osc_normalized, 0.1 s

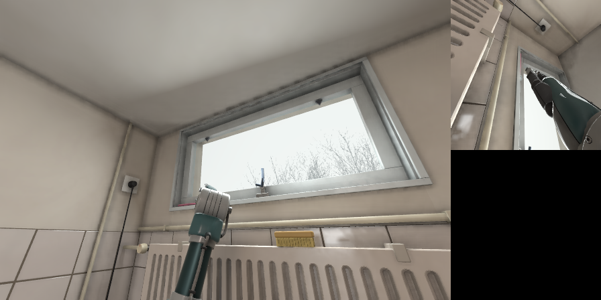R 450 -612 1846, 0 -100 2, 92 1 39, 18, tips 56 104 73, 26 144 97, 4 131 120, -17 145 97, -39 120 89. Camera 91 -65 1746, 48 -76 44, -85 -53 0

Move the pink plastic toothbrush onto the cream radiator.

[0.054, -0.046, 0.007, 0.026, -0.044, 0.052, 0.64, 0.000, 0.000, 0.000, 0.000, 0.000, 0.000, 0.000, -0.006, 0.003, 0.000, 0.000, 0.000, 0.000, 0.000, 0.000]
